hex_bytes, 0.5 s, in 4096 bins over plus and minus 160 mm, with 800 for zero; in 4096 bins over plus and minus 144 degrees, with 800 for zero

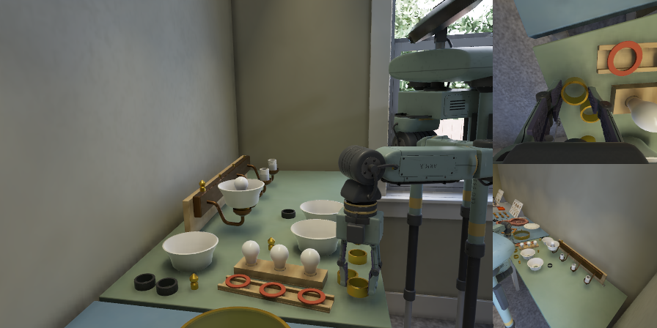R 215 410 718, -1 100 0, -88 -1 47, 45. Base. Camera 454, -1 21 98, 100 5 0

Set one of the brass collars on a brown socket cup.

60DA213A7800800800A99800800800
